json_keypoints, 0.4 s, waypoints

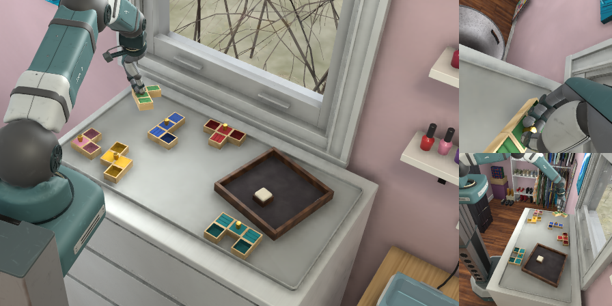R 709 111 106, -15 -40 -90, 67 62 -40, 6, tips 15 37 123, 23 56 125, 6 60 124. Base. Camera -573 -545 1222, 70 21 -69, 34 -94 6
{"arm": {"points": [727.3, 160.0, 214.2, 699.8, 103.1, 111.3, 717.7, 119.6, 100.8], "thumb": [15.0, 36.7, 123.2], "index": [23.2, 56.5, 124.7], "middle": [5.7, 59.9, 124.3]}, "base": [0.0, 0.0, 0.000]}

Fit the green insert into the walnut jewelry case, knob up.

{"arm": {"points": [716.5, 72.1, 226.3, 684.9, 26.4, 119.5, 701.0, 35.9, 112.5], "thumb": [15.0, 43.4, 121.3], "index": [23.2, 53.5, 123.7], "middle": [6.1, 54.5, 122.6]}, "base": [-0.2, 0.0, 0.000]}
